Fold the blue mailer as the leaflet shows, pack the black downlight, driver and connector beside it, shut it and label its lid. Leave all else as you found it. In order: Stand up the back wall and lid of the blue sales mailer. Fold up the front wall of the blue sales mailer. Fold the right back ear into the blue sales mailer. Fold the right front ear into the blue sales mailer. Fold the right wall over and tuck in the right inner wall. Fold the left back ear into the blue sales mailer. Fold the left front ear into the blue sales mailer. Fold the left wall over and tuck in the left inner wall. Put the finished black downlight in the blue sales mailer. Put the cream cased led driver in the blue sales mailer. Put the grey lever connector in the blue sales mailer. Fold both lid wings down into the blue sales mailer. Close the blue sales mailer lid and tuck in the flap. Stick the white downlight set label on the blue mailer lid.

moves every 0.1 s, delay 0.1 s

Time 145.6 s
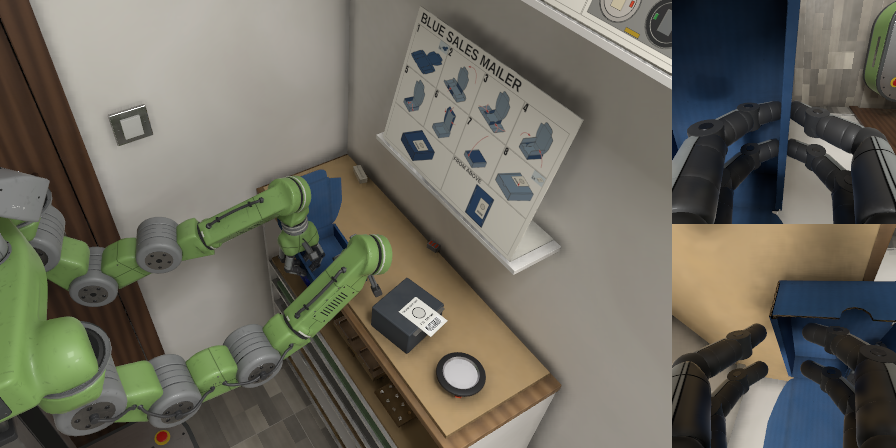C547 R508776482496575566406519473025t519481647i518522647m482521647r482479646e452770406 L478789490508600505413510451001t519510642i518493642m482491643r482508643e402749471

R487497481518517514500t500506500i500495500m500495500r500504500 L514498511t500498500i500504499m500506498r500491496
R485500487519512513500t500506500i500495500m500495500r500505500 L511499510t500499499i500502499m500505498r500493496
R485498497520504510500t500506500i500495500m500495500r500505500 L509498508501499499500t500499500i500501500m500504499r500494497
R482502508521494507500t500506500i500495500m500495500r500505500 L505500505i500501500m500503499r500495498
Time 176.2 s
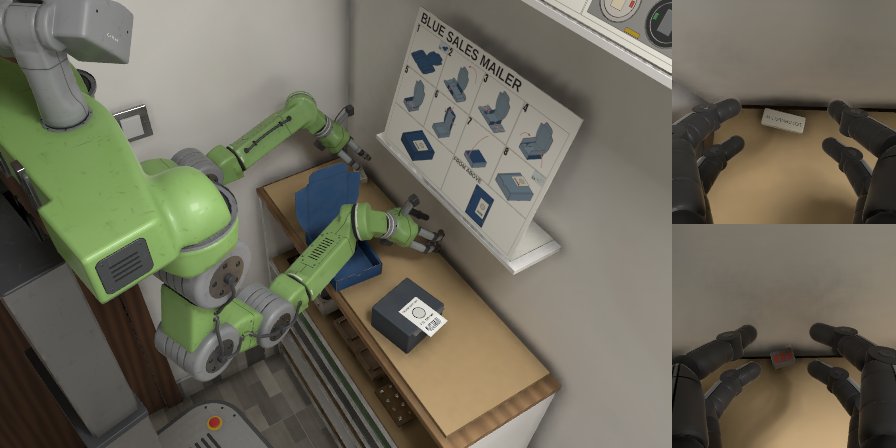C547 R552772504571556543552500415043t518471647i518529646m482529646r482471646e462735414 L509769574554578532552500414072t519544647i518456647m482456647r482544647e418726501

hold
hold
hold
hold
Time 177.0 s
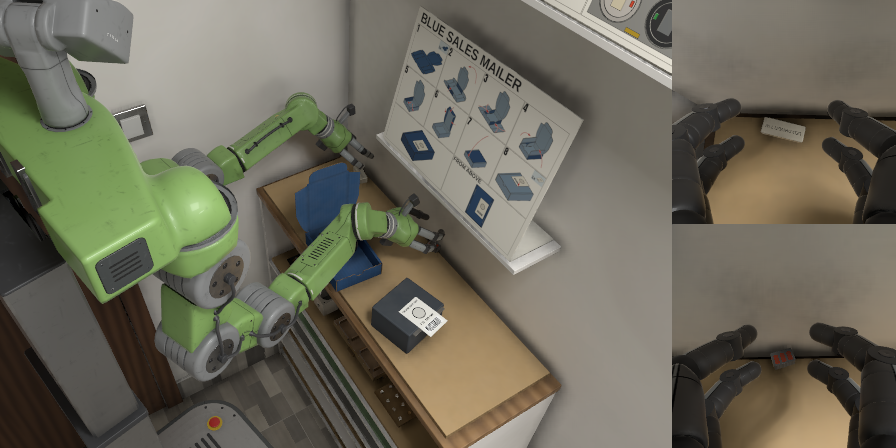C547 R552772504571556543552500415043t518471647i518529646m482529646r482471646e462735414 L509769574555577533552500414072t519544647i518456647m482456647r482544647e418726501

hold
Lm500486499r500515499
Lm500487500r500514500
Lm500481497r500520497
Lm500485498r500516497
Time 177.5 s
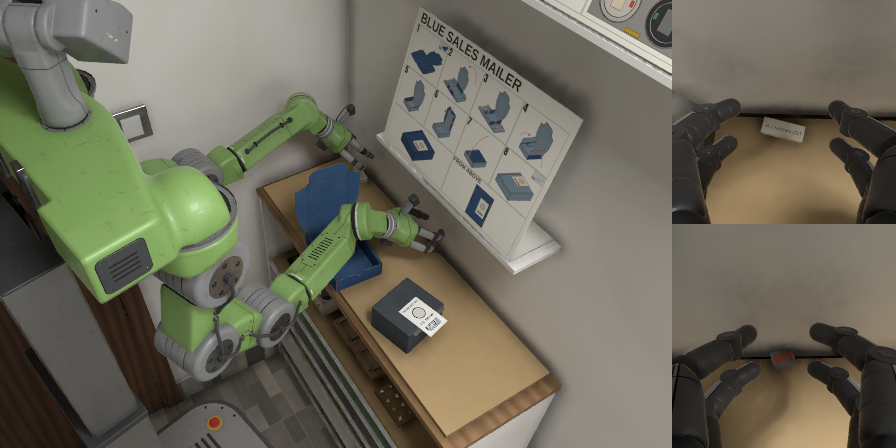C547 R552772504571556543552500415043t518471647i518529646m482529646r482471646e462735414 L509769574555577533552500414072t519544647i518456647m482447647r482554647e418726501

Lm500487498r500514497
Lm500491499r500510498
Lm500492499r500508499
Lm500492499r500507499
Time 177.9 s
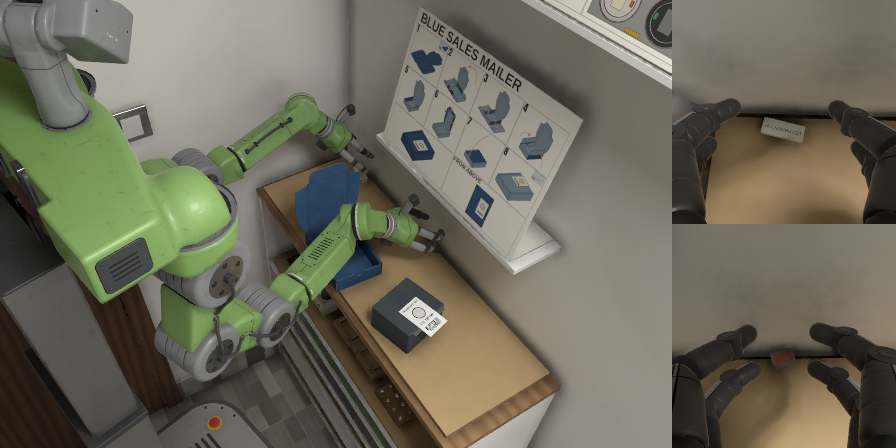C547 R552772504571556543552500415043t518471647i518529646m482529646r482471646e462735414 L509769574555577533552500414072t519544647i518456647m482429644r482573644e418726501

Lm500492498r500506499
Lm500492498r500507498
Lm500492497r500507497
Lm500493497r500507497
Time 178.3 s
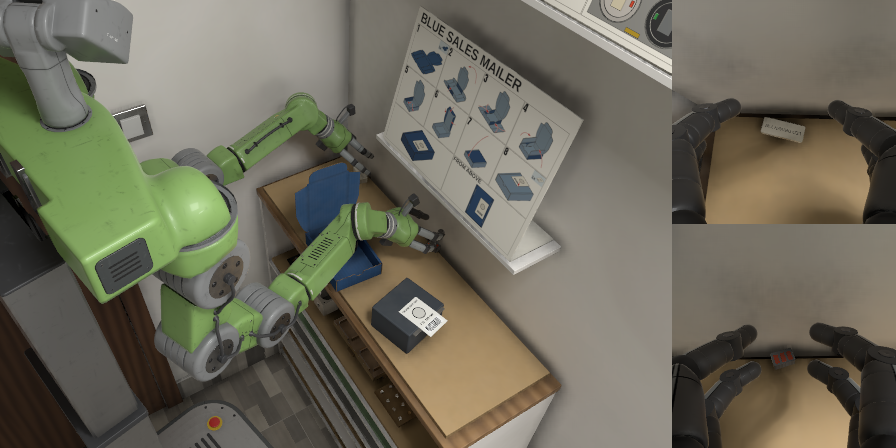C547 R552772504571556543552500415043t518471647i518529646m482529646r482471646e462735414 L509769574555577533552500414072t519544647i518456647m482419642r482582642e418726501

Lm500493497r500506497
Lm500494497r500505498
Lm500495498r500505498
L498499499
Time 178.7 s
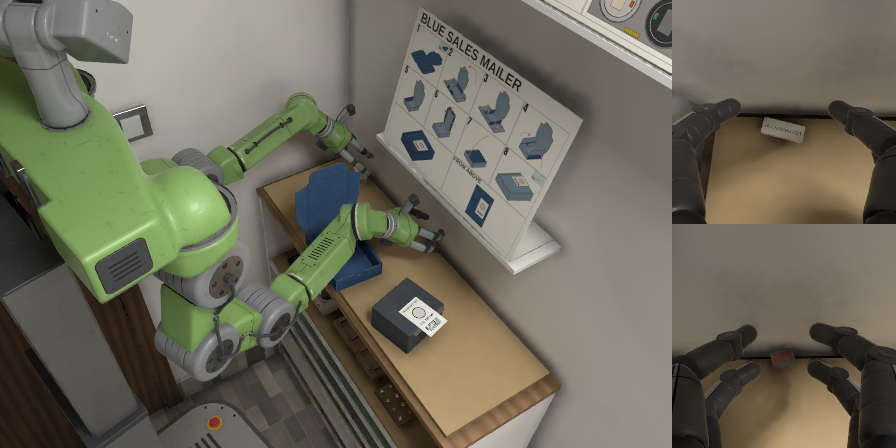C547 R552772504571556543552500415043t518471647i518529646m482529646r482471646e462735414 L509769574555577533552500414072t519544647i518456647m482411639r482589639e418726501

hold
hold
hold
Rm500518501r500481501
Rm500519501
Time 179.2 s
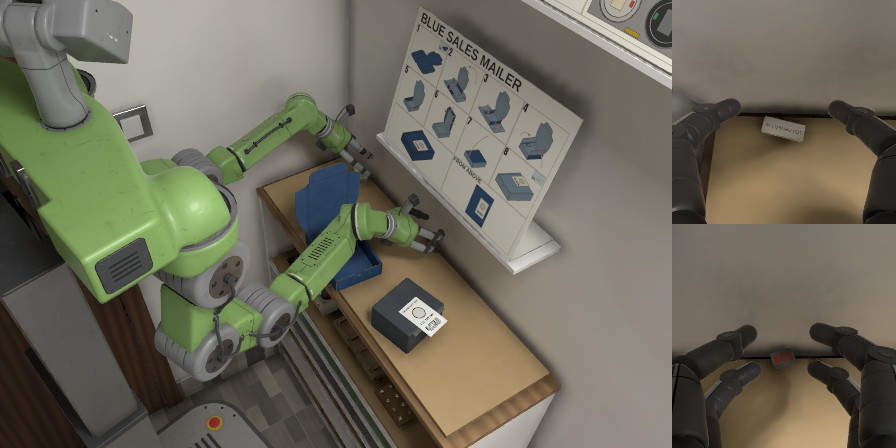C547 R552772504571556543552500415043t518471647i518529646m482529646r482471646e462735414 L509769574555577533552500414072t519544647i518456647m482408638r482592638e417726501

Rm500520500r500480500
Rm500520498r500480498
Rm500520497r500480497
Rm500520496r500480496
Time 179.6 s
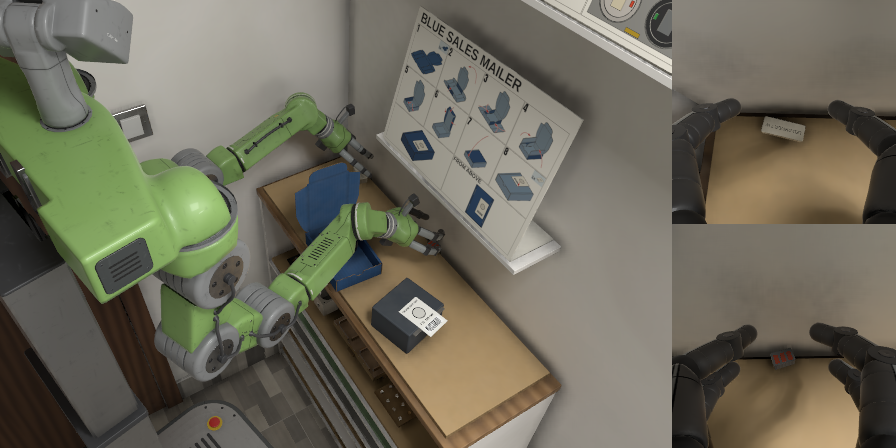C547 R552772504571556543552500415043t518471647i518529646m482555647r482444647e462735414 L509769574555577533552500414072t519544647i518456647m482409638r482592638e417726501

Rm500516496r500485496
Rm500512497r500489497
Rm500509498r500491498
Rm500507498r500493499
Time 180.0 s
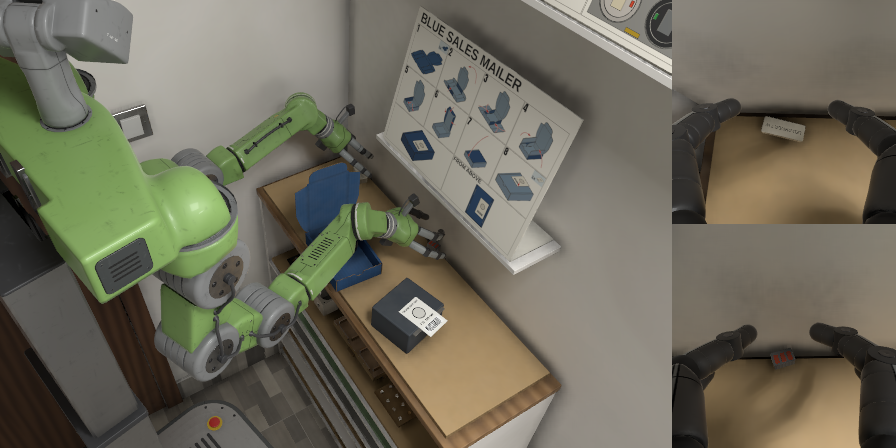C547 R552772504571556543552500415043t518471647i518529646m482573643r482427643e462735414 L509769574555577533552500414072t519544647i518456647m482409638r482592638e417726501

Rm500507498r500494498
Rm500507498r500494498
Rm500499502r500501502
Rm500506497r500494498
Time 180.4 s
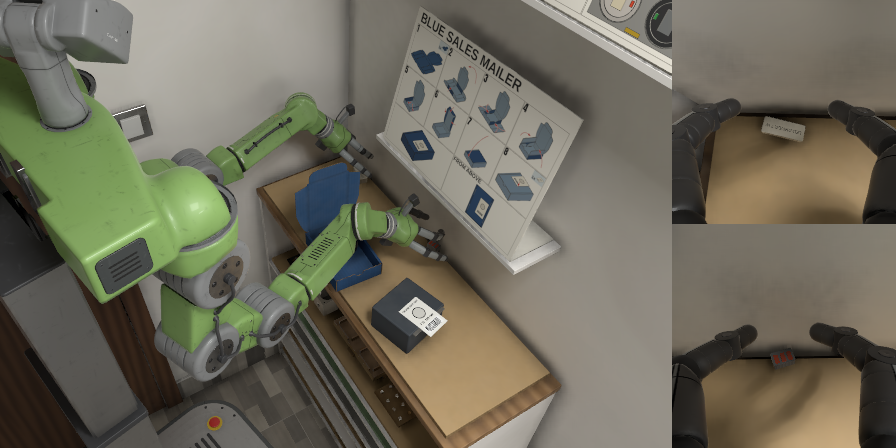C547 R552772504571556543552500415043t518471647i518529646m482584640r482417640e462735414 L509769574555577533552500414072t519544647i518456647m482409638r482592638e417726501

Rm500512493r500489494
Rr500487492
Rm500509494r500489493
Rm500506496r500493495
